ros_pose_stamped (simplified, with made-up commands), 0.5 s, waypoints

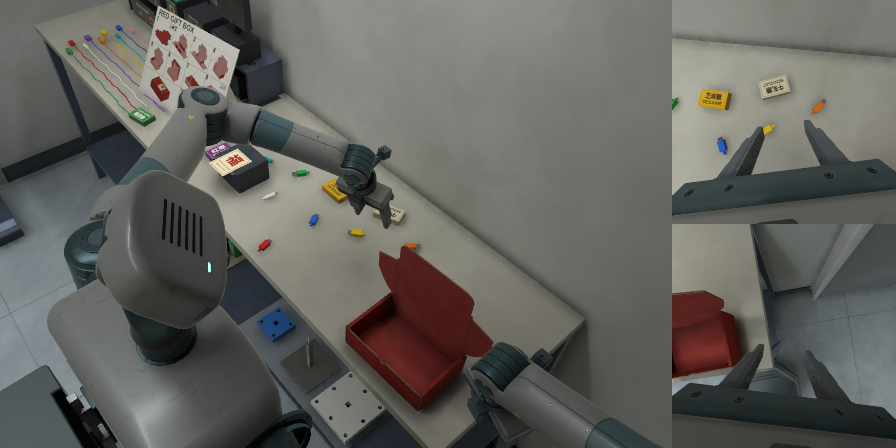R 473 -256 990, 21 0 -98, -34 -94 -7, 74. L 713 290 952, 35 9 -93, 23 -97 -1, 74. Base. Camera -39 -393 1988, 46 51 -73, 74 -67 1
right_pose: {position: {x: 0.4732, y: -0.2559, z: 0.9905}, orientation: {x: -0.979, y: 0.176, z: -0.105, w: 0.017}}
right_gripper: {position: 0.0740}
left_pose: {position: {x: 0.7128, y: 0.2902, z: 0.9520}, orientation: {x: -0.976, y: -0.115, z: -0.185, w: 0.025}}
left_gripper: {position: 0.0741}
base: {forward: 0.0000, left: 0.0000, turn_left: 0.000}

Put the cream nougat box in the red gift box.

right_pose: {position: {x: 0.4736, y: -0.2555, z: 0.9904}, orientation: {x: -0.979, y: 0.176, z: -0.104, w: 0.017}}
left_pose: {position: {x: 0.8235, y: 0.3304, z: 0.9195}, orientation: {x: -0.967, y: -0.166, z: -0.189, w: 0.035}}
left_gripper: {position: 0.1041}
base: {forward: -0.0001, left: 0.0000, turn_left: 0.000}
